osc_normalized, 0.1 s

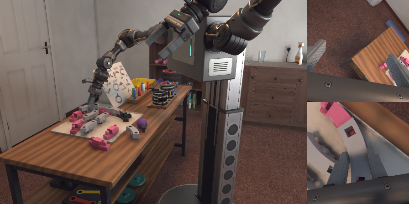R 520 -515 76, 44 6 -90, 15 -99 0, 33. L 420 376 522, 73 -16 -66, -3 -98 21, 110. Base. Camera 698 1062 597, -35 -88 -31, -93 37 0

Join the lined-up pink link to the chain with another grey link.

[0.000, -0.001, -0.016, 0.000, 0.000, 0.000, 0.99, 0.000, 0.000, 0.000, 0.000, 0.000, 0.000, -1.00, 0.000, 0.000, 0.000]
